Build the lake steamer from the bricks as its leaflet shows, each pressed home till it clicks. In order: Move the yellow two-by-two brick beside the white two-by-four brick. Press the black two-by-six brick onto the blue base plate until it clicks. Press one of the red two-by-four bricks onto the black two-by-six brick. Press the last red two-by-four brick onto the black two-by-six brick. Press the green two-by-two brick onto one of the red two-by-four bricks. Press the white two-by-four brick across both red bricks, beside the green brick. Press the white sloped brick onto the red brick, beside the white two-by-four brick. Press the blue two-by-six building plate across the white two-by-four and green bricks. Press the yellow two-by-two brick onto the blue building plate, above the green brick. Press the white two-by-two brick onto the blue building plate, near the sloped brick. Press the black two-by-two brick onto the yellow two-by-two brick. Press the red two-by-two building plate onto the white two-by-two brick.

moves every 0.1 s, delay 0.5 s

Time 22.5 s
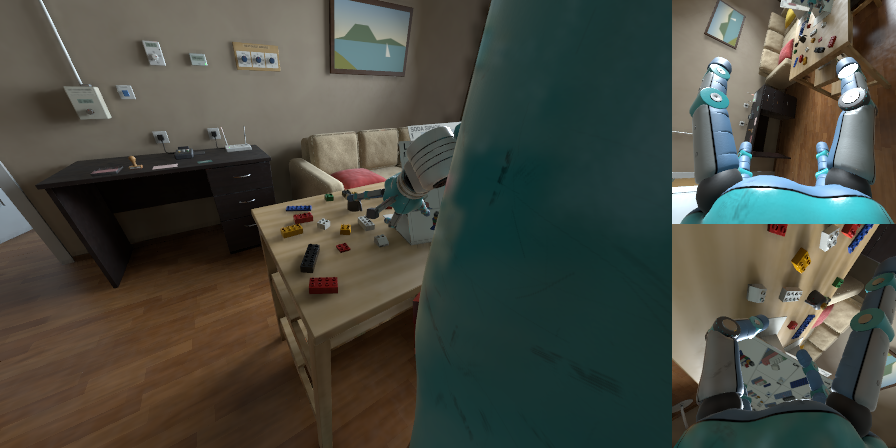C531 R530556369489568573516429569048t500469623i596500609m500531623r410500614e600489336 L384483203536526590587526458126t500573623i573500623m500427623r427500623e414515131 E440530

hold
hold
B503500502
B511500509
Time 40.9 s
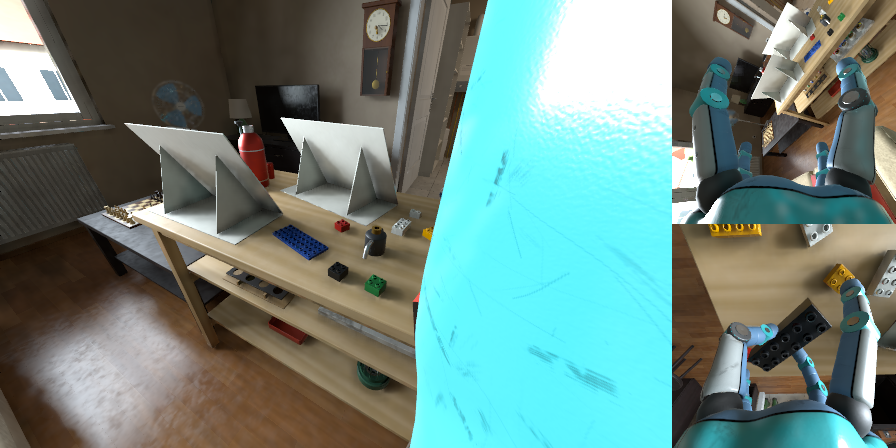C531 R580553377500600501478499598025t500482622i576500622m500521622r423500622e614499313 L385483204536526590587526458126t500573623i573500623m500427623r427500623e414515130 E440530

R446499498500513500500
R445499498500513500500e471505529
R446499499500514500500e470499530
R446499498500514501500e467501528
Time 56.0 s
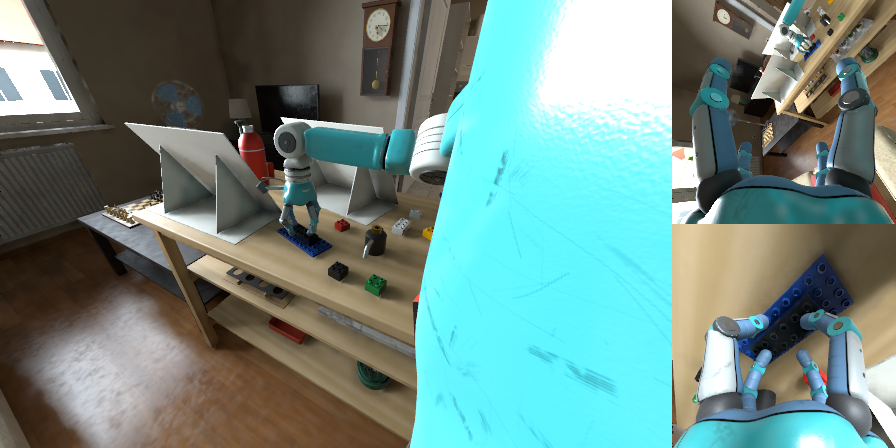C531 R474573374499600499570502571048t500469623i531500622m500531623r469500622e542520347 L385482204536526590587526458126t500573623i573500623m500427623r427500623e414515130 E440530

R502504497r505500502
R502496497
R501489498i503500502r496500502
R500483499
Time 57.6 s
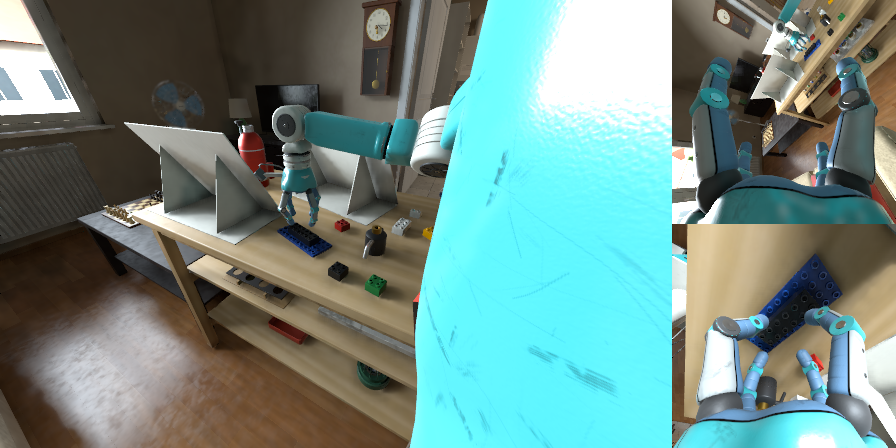C531 R475563374499600499570501572048t500469623i547500626m500531623r453500626e543517348 L385482204536526590587526458126t500573623i573500623m500427623r427500623e414515130 E440530

R551497508500471500500
R552499508500471500500
R552499508500471499500i501500500
R551499508500471499500i500500501
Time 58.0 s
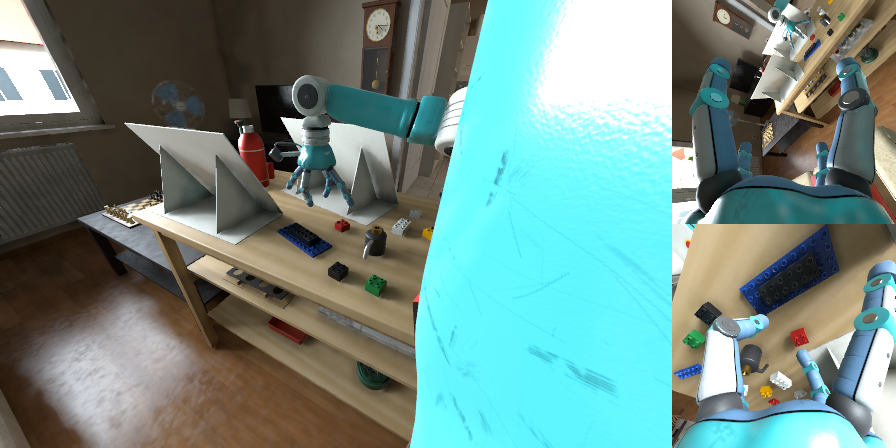C531 R489553376500600499547501588048t500469623i593500611m500531623r409500613e554510352 L385483204536526590587526458126t500573623i573500623m500427623r427500623e414515130 E440530

R551498508500471500500i501500500
R552498508500471500500
R552499508500471499500
R552499508500471499500
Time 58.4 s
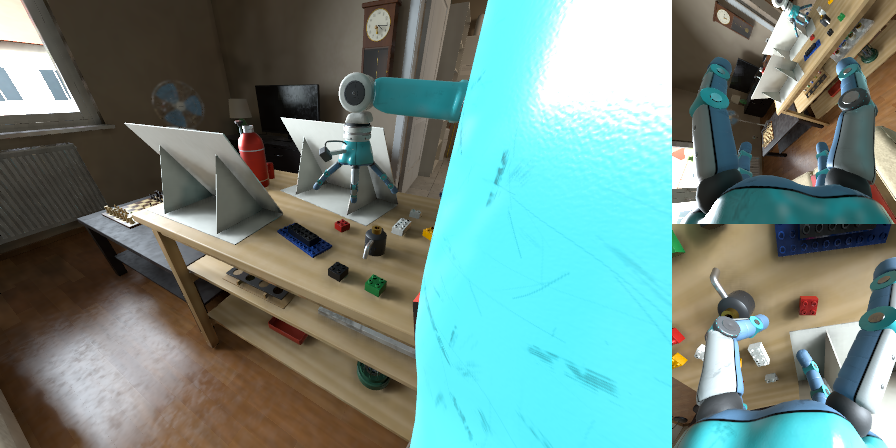C531 R511552380500600499505501600048t500469623i595500608m500531623r404500609e575501350 L385483204536526590587526458126t500573623i573500623m500427623r427500623e414515130 E440530

R552499508500471500500
R551499507500471500500
R551499508500471499500
R552500508500471499500
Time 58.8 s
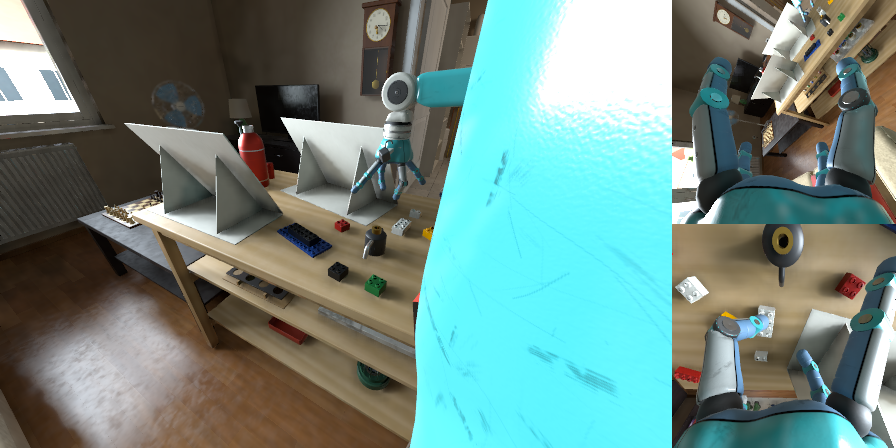C531 R533552384500600499462500593048t500469623i596500608m500531623r404500609e591492343 L385483204536526590587526458126t500573623i573500623m500427623r427500623e414515130 E440530

R552499508500471500500
R552499507500471500500
R551499507500471499500
R551499508500471499500
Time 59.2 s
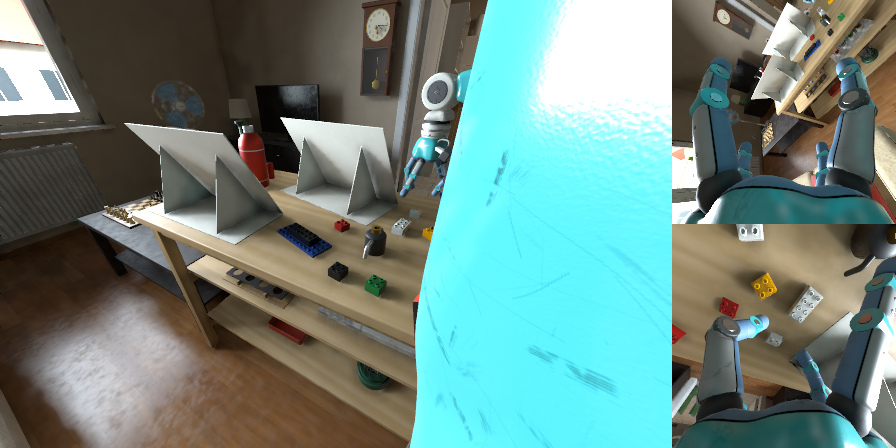C531 R556552388500600500427500568048t500469623i596500609m500531623r404500609e602487335 L385483204536526590587526458126t500573623i573500623m500427623r427500623e414515130 E440530

R551499508500470500500
R551499508500470500500
R552500508501471499500
R550504508500471499500
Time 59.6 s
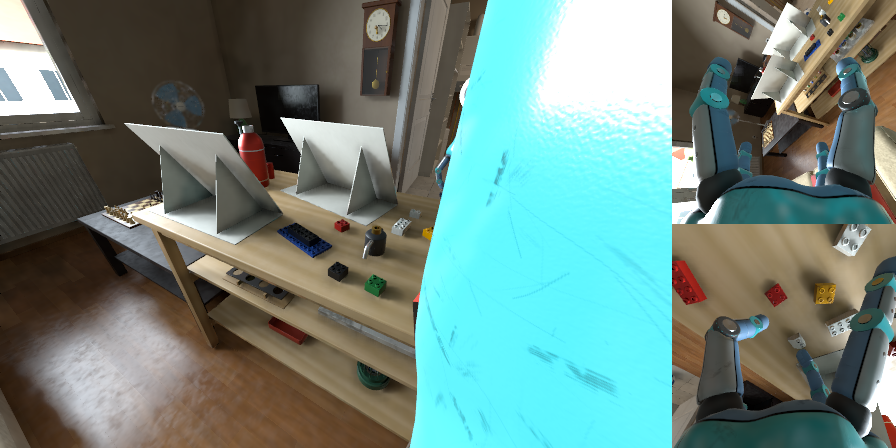C531 R579552391500600500405500531048t500469623i596500609m500531623r404500609e609485328 L385483204536526590587526458126t500573623i573500623m500427623r427500623e414515130 E440530

R548510507500471499500
R537521506500474499500
R526530503500478499500
R513529502500486499500
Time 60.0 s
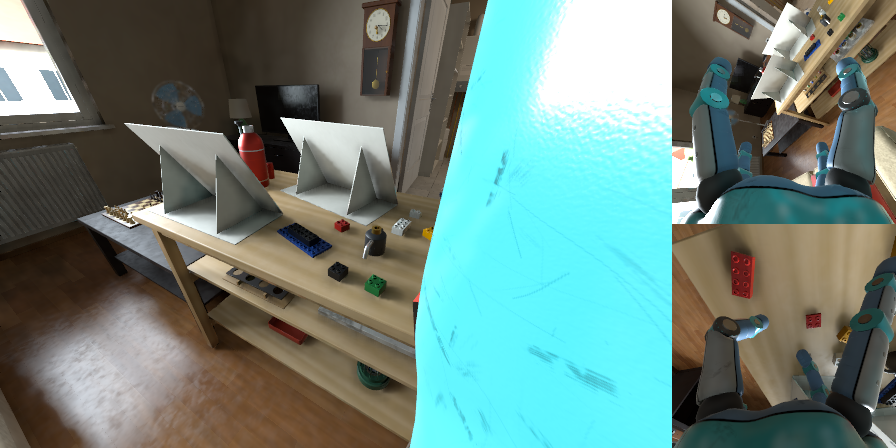C531 R604552396500600500402500482048t500469623i596500609m500531623r404500609e611484325 L385483204536526590587526458126t500573623i573500623m500427623r427500623e414515130 E440530

R504522500
R500511500
R500503499
hold
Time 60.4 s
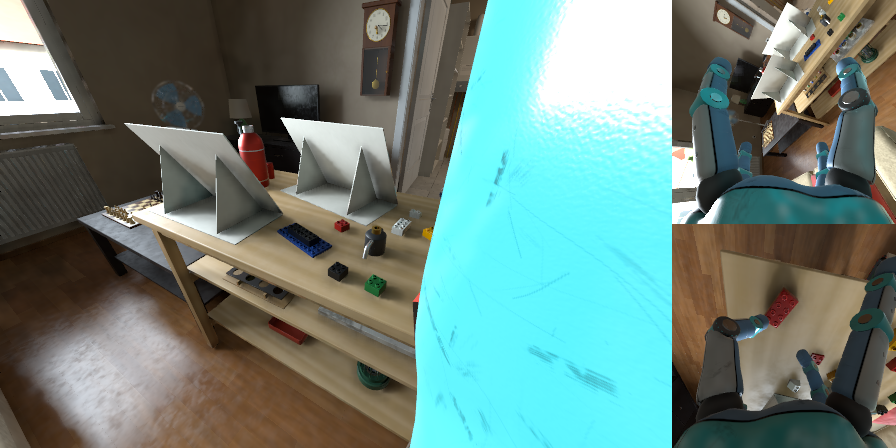C531 R619559398500600500414500449048t500469623i596500609m500531623r404500609e608488328 L385483204536526590587526458126t500573623i573500623m500427623r427500623e414515130 E440530

R500499500
R499500501
R494504505
R490510509
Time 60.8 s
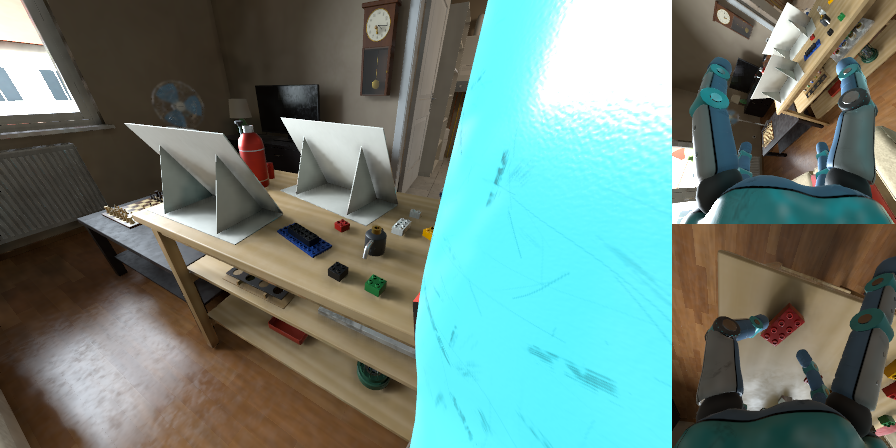C531 R621568398500600500418500442048t500469623i596500609m500531623r404500609e604494331 L385483204536526590587526458126t500573623i573500623m500427623r427500623e414515130 E440530

R492518507500499500500
R496522504
R499519501
R500513500
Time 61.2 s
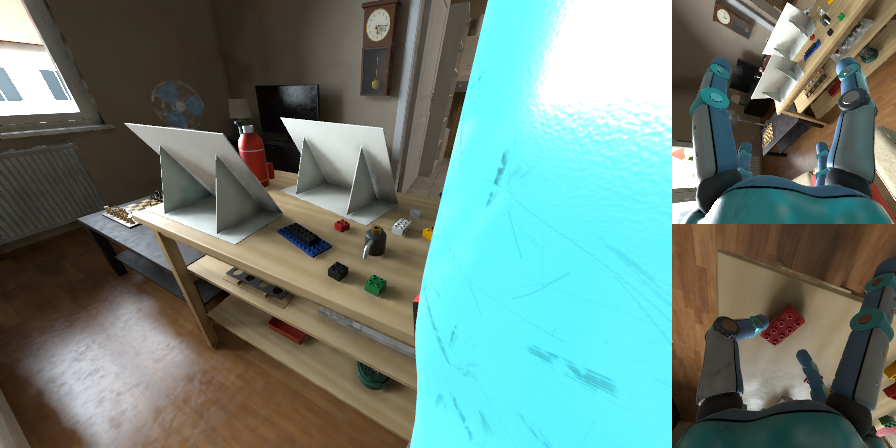C531 R621568399500600500418500442048t500469623i596500609m500531623r404500609e604494331 L385483204536526590587526458126t500573623i573500623m500427623r427500623e414515130 E440530

R501507499
hold
hold
hold
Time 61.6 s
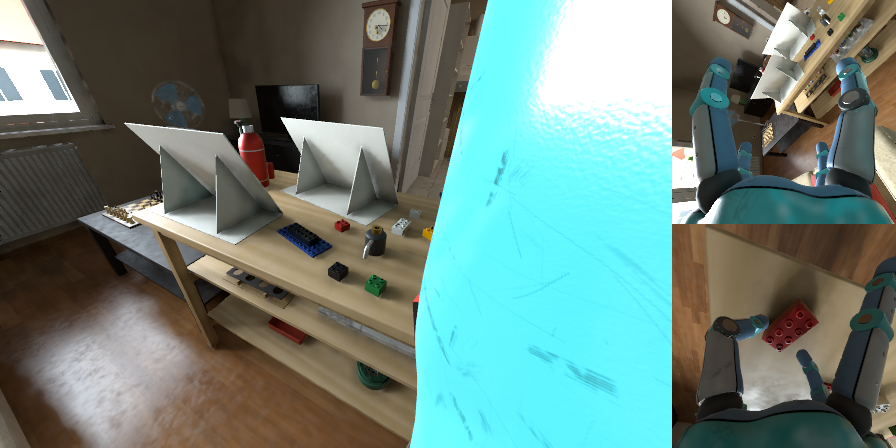C531 R618577401500600500419500442048t500469623i596500609m500531623r404500609e597499336 L385483204536526590587526458126t500573623i573500623m500427623r427500623e414515130 E440530

Rt500509500m500492500
Rt500512500m500488500
Rt500513500
Rt500506500
Rt500501500m500499500
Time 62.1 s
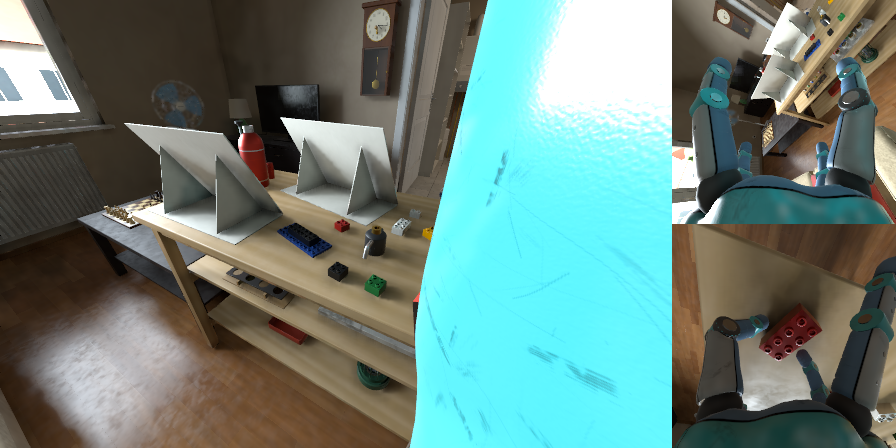C531 R618579401500600500419500442048t500469623i596500609m500531623r404500609e594501337 L385483204536526590587526458126t500573623i573500623m500427623r427500623e414515130 E440530

Rt500510495i499500501m500484493r502500502
Rt500520488i496500503m500472483r505500504
Rt500525484i493500505m500466477
Ri494500505r505500504
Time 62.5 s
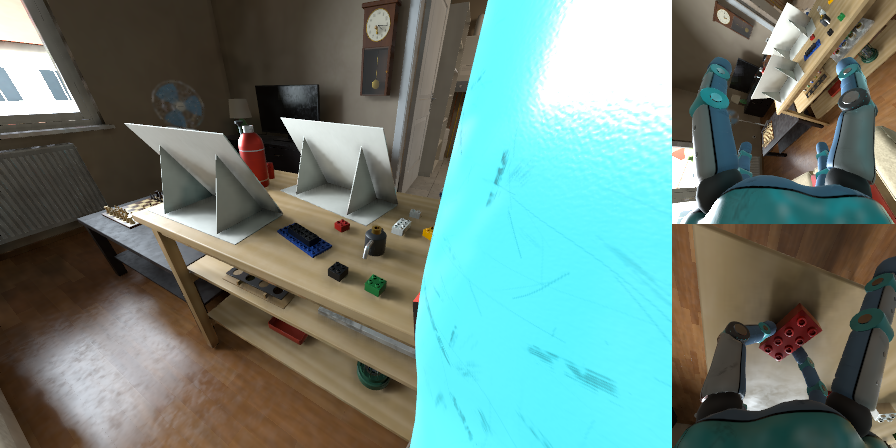C531 R618579401500600500419500442029t500480624i596500609m500522624r404500609e594501337 L385483204536526590587526458126t500573623i573500623m500427623r427500623e414515130 E440530

Rt500524484i495500504m500465475r505500504
Rt500524484i494500504r505500504
R500499500m500464474r506500504
Ri494500504r506500504
R500492500i494500503r506500504
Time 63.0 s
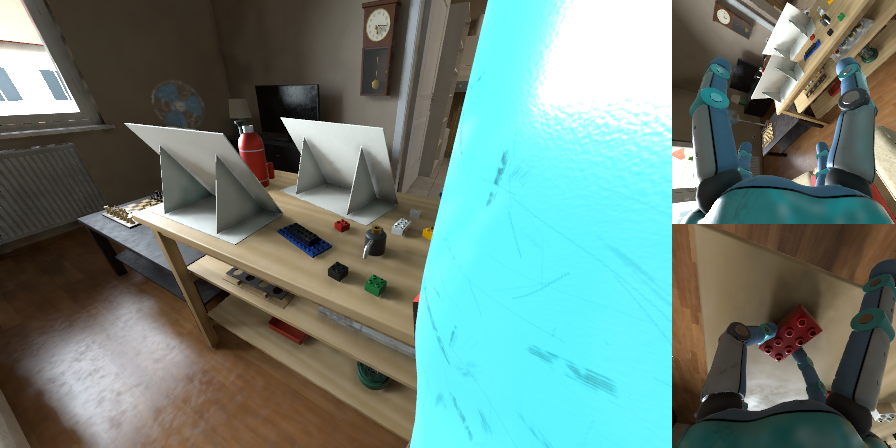C531 R618579401500600500419500442025t500482623i593500612m500520623r408500612e594501337 L385483204536526590587526458126t500573623i573500623m500427623r427500623e414515130 E440530

R500480500i494500503r506500503
R498467500
R492456498i495500503
R481455496500499501500i496500502r504500502
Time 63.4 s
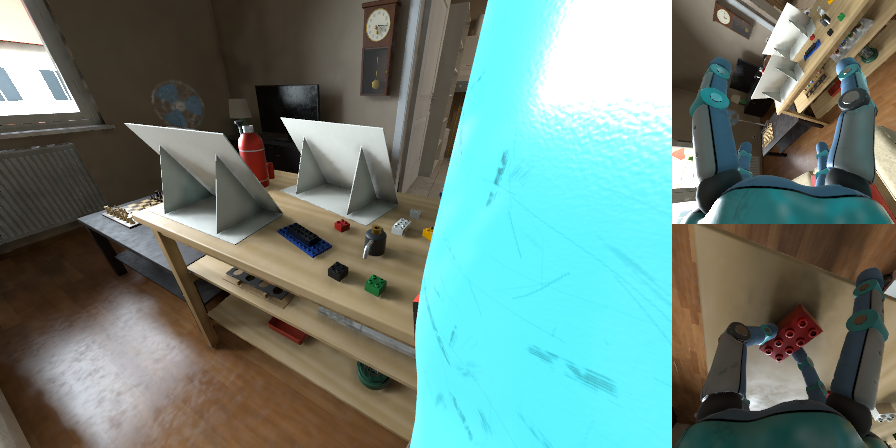C531 R618579401500600500419500442025t500482622i585500617m500521623r414500616e594501338 L385483204536526590587526458126t500573623i573500623m500427623r427500623e414515130 E440530

R466464493e520475486
R454476490500498501500e515480489
R448489489
R446496488499498501500
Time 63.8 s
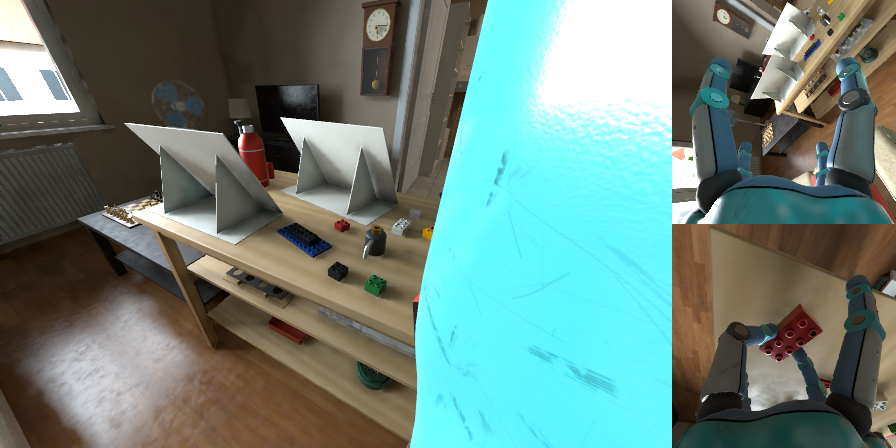C531 R617572401500600500419500442025t500482622i579500620m500521623r420500620e599497334 L385483204536526590587526458126t500573623i573500623m500427623r427500623e414515130 E440530

R446499488
R446500489500498500500
R446500488
R446499488500499501500
